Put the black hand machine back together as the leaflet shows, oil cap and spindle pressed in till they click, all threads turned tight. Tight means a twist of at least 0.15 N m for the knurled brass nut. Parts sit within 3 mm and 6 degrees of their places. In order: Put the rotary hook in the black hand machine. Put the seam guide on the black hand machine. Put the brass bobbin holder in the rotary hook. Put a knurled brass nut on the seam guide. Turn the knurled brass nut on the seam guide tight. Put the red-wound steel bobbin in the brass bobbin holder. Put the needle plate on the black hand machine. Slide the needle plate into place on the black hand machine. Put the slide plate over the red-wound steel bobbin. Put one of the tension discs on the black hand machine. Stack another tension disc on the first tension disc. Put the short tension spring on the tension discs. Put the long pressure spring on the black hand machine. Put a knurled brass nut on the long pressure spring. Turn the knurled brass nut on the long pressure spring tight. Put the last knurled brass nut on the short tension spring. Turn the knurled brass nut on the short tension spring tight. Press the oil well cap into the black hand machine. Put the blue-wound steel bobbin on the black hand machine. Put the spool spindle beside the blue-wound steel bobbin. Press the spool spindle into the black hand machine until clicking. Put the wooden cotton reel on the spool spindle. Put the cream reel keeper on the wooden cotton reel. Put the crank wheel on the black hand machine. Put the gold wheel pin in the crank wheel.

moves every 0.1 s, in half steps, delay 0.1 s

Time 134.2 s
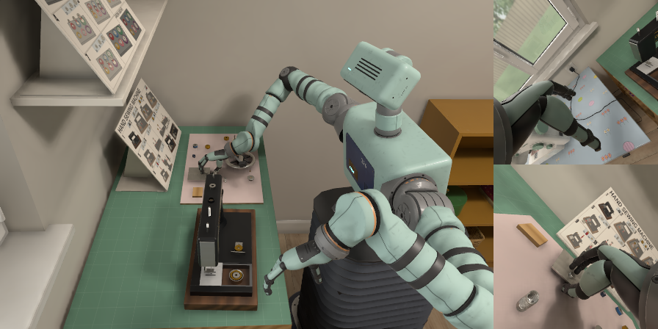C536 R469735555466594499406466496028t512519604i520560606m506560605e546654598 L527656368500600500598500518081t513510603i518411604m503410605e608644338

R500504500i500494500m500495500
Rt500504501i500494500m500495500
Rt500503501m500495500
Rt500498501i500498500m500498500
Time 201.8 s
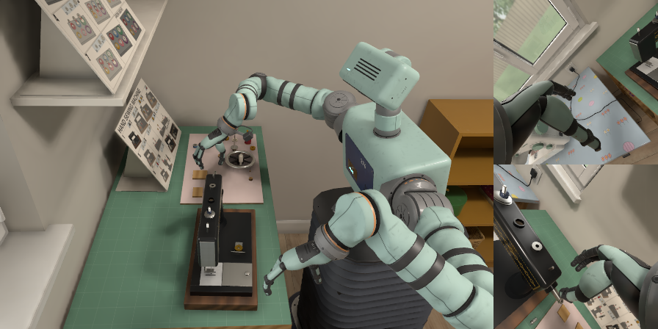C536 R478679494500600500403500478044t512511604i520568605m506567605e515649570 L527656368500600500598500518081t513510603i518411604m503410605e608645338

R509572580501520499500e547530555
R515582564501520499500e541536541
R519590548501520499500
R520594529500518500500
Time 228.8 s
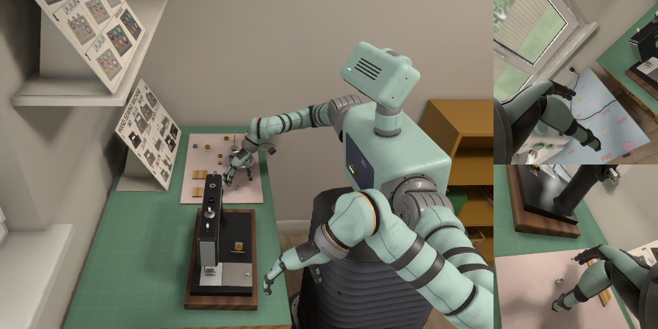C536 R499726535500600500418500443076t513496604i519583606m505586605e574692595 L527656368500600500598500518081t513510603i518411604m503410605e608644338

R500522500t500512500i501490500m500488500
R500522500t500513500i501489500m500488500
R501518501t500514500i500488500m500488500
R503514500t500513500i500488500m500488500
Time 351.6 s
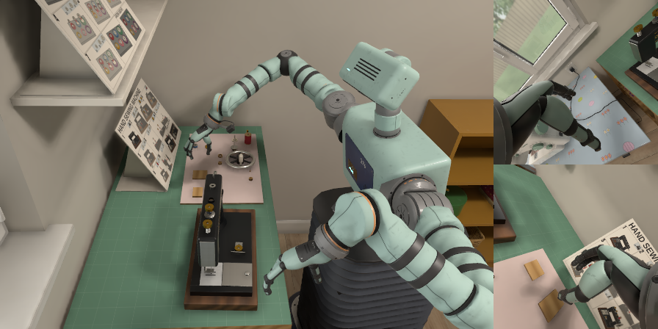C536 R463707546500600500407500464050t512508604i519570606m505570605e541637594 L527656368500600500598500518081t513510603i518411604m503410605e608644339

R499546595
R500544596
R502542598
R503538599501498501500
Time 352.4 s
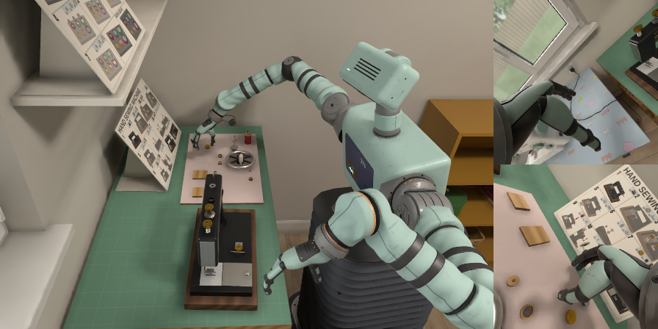C536 R464725589500600499408500461050t512508604i519570606m505570605e548644598 L527656368500600500598500518081t513510603i518411604m503410605e608644339

R508512560501496501500
R507508546501496501500
R505508531
R505506518e501524501
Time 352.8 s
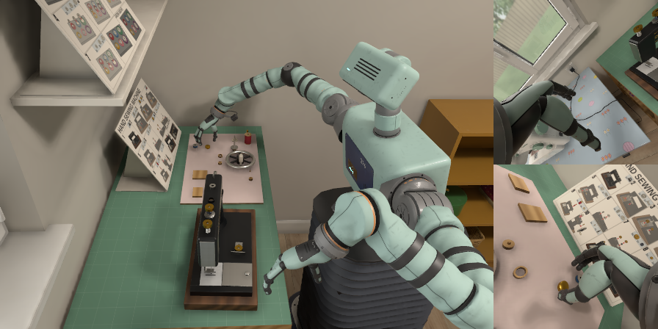C536 R465728601500600499409500458050t512508604i519570606m505570605e548650599 L527656368500600500598500518081t513510603i518411604m503410605e608644339

R503502508e500516500 Le497504500
hold
hold
R501496499
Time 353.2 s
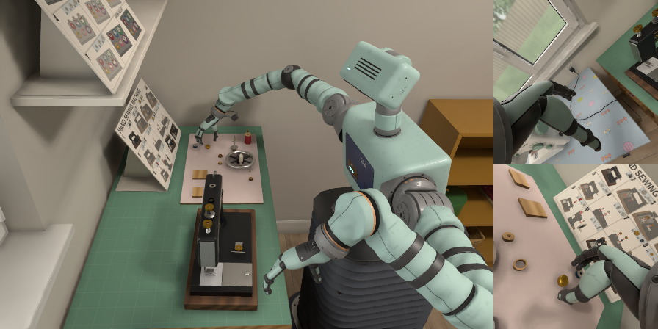C536 R465729603500600499409500458050t512508604i519570606m505570605e549653599 L527656368500600500598500518081t513510603i518411604m503410605e608644338

hold
hold
R503496497
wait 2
R501496499
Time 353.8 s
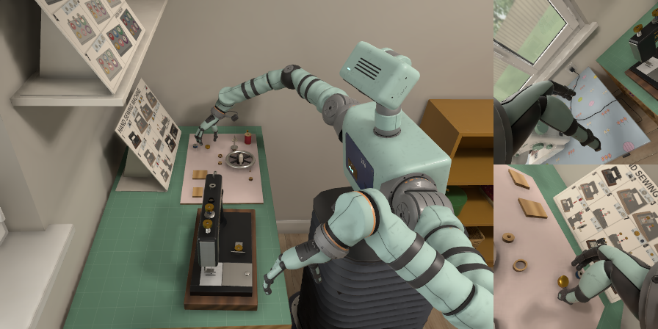C536 R465729603500600500409500458050t512508604i519570606m505570605e549653599 L527656368500600500598500518081t513510603i518411604m503410605e608644338

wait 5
R501508501t500506500i501495500m500494500
R503520503t500512500i501490500m500489500e499530499
R503524503t500512500i500489500m500488500
R503520503t500511500i500487500m500488500
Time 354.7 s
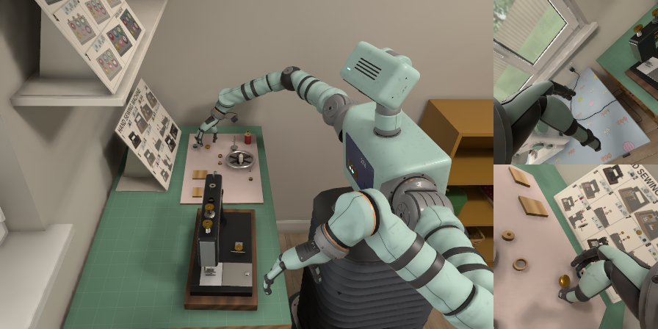C536 R465732603500600500409500458041t512512605i520566606m505565605e549655599 L527656368500600500598500518081t513510603i518411604m503410605e608644338

R503512500t500510500i500493500m500490500
R501506499t500508500i500493499m500495500
R501502499t500504500i500495500m500496500
Rt501502499i499496499m500498499
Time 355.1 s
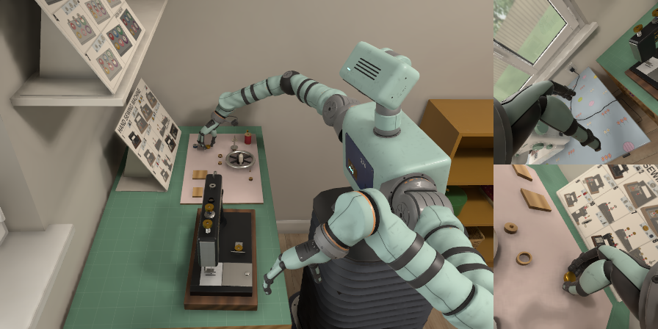C536 R465735603500600500409500458018t512524605i520554606m505554606e548659599 L527656368500600500598500518081t513510603i518411604m503410605e608644338

Rt501510496i499494498m500494497
Rt502516494i498492497m500492496
Rt501512496i499495498m500495498
hold
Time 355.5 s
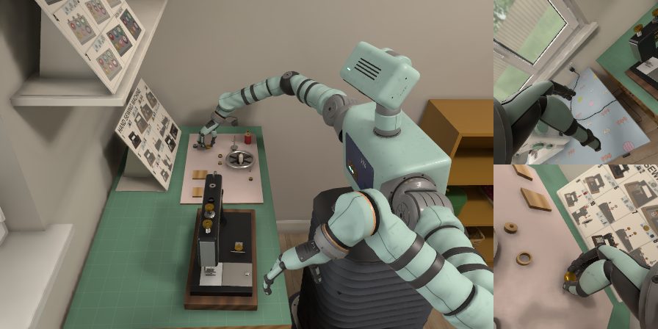C536 R465736603500600500409500458015t513524604i520552605m505552605e548659598 L527656368500600500598500518081t513510603i518411604m503410605e608644338

R503496500t501510497
R503486497t501508498i500496499m500496498e503504503
R501474490t501507498e509498505
R500466473500498500500t500506499m500497499
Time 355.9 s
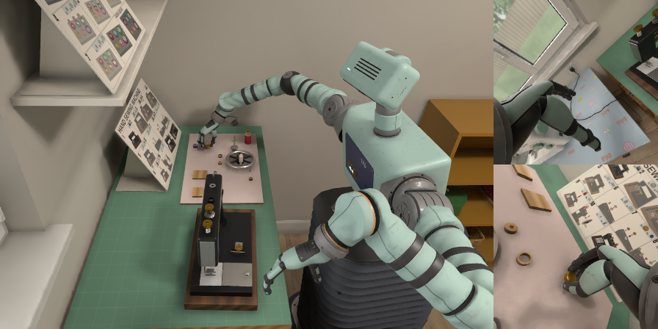C536 R465735603500600500409500458016t513524604i520552605m505553605e549659599 L527656368500600500598500518081t513510603i518411604m503410605e608644338

R497462452i499497499
R494458428500498500500
R496458411500498500500t501508498
R497456404500496500500t501510498i499495499m499495499
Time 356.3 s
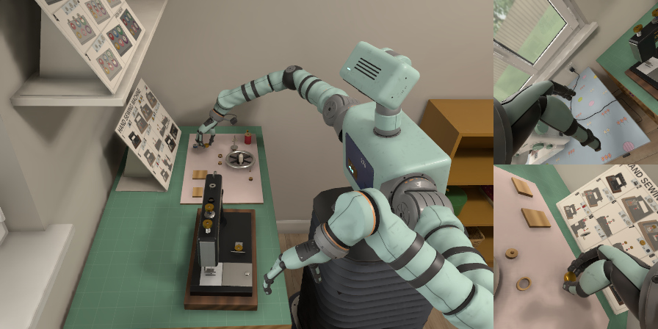C536 R464728593500600500410500457016t512524604i520552605m506553605e550653600 L527656368500600500598500518081t513510603i518411604m503410605e608644338

R498454402500494500500
R501452402m500495498
R504450405497494500500
R506450406497494500500
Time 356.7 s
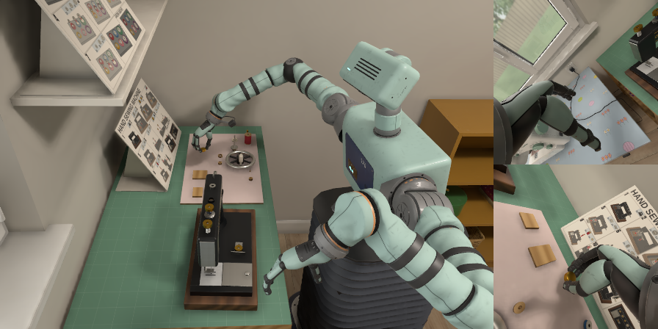C536 R463718572500600501411500454016t513524604i520552605m505553606e549645599 L527656368500600500598500518081t513510603i518411604m503410605e608644338

R506448406499494499500
R507444407500494500500
R511444409500496500500
R513444410499498499500
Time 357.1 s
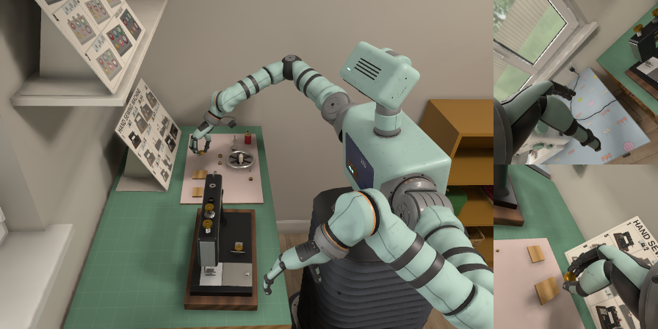C536 R464707551500600501413500450016t512524605i520552605m506553605e546643597 L527656368500600500598500518081t513510603i518411604m503410605e608644338

R513442410499498499500e466494481
R514442408
R516444410
R517444411
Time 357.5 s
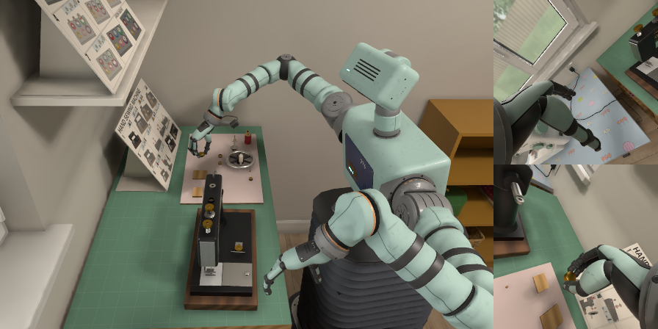C536 R467696531500600500414501449016t512524605i520552605m506553605e539641593 L527656368500600500598500518081t513510603i518411604m503410605e608645338

R520446411499502501500
R521448409499504501500
R521450407499504499500
R523454405499504499500
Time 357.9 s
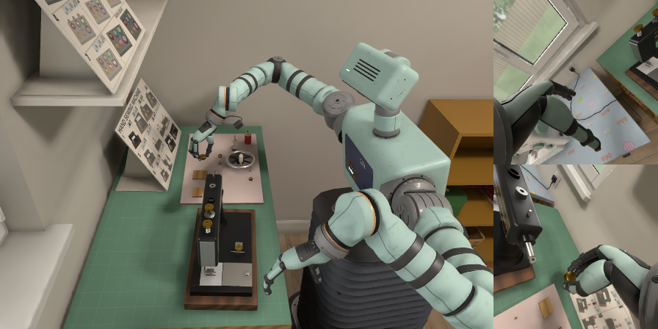C536 R470684511500600500413500451016t512524605i520552605m506553605e530641586 L527656368500600500598500518081t513510603i518411604m503410605e608645338

R523458405500506500500
R524464404500506500500
R525468402499504501500
R524474404499504501500
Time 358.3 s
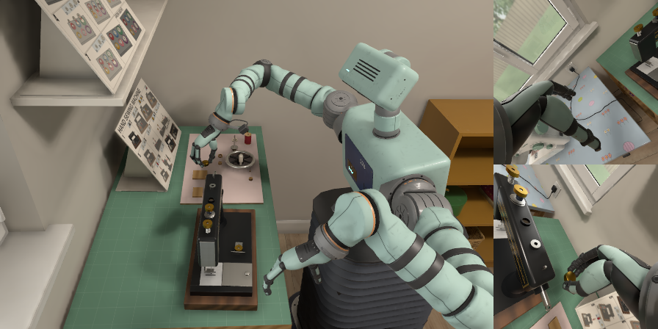C536 R475676490501600500411501454016t512524605i520552605m506553605e517639572 L527656368500600500598500518081t513510603i518411604m503410605e608645338

R523482408499504501500
R520490417
R518498428500502500500
R514504443
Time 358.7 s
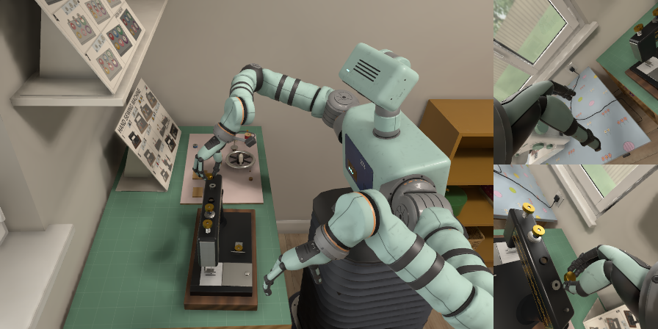C536 R479672469500600500410500457016t512524605i520552605m506553605e509635554 L527656368500600500598500518081t513510603i518411604m503410605e608645338

R512506457
R508506473t500508498i500497499m499496499
R505506486t500506498m499497499
R504504496
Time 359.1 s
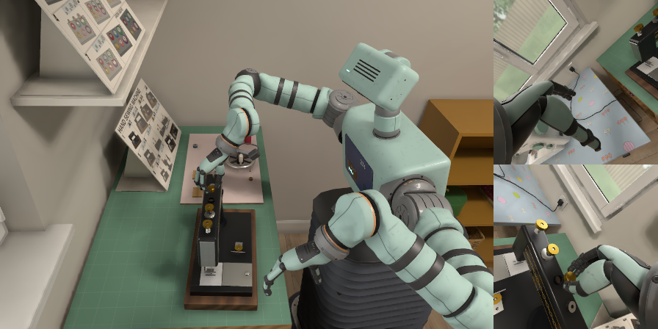C536 R481674458500600501410500457016t512524605i520552605m505553605e506635544 L527656368500600500598500518081t513510603i518411604m503410605e608645338

hold
hold
hold
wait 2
R502496504
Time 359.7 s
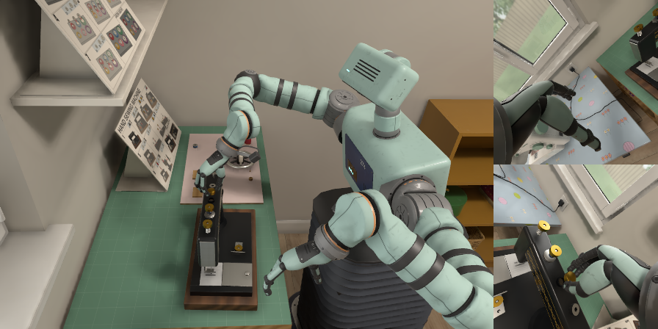C536 R481675458500600500410500457016t512524604i521552605m505553605e506636543 L527656368500600500598500518081t513510603i518411604m503410605e608645338

hold
hold
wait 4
R500506503
R499514501
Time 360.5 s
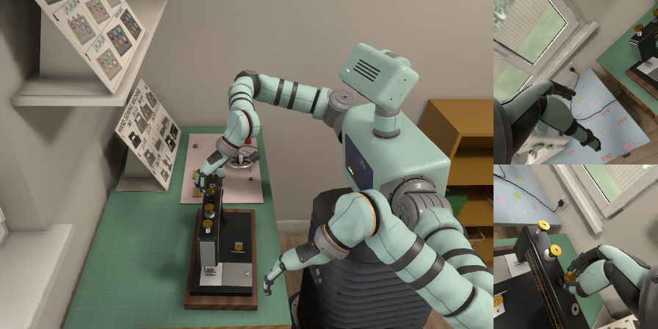C536 R481675458500600500410500457016t512524604i521552605m505553605e506635543 L527656368500600500598500518081t513510603i518411604m503410605e608645338

R499514501
R500512503
R502510504
R503506503
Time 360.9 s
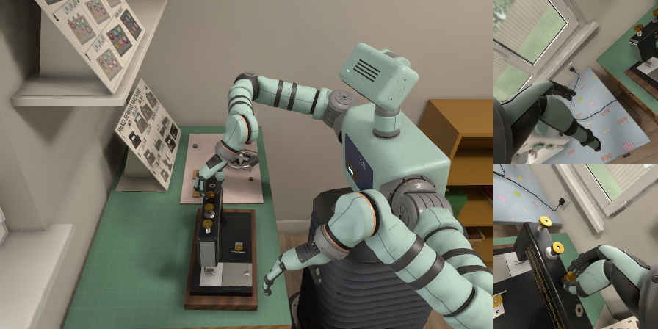C536 R481678458500600500410500457016t512524604i521552605m505553605e505638543 L527656368500600500598500518081t513510603i518411604m503410605e608645338

hold
hold
hold
R501498501
R501500501
